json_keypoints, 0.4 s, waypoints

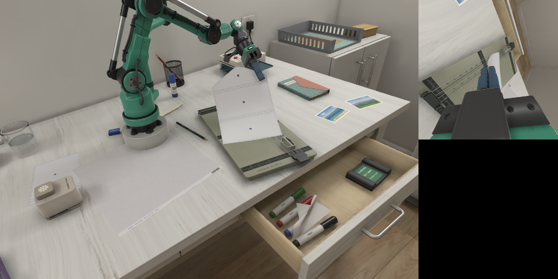R 355 152 893, 48 -51 -71, 24 -71 67, 2. Camera 392 -654 1230, -22 79 -58, 97 21 -9
{"arm": {"points": [296.8, 212.7, 978.6, 352.4, 159.6, 885.8, 357.6, 144.3, 900.2]}}

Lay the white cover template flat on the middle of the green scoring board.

{"arm": {"points": [286.4, 240.1, 918.7, 343.0, 182.0, 829.7, 350.7, 170.6, 844.3]}}
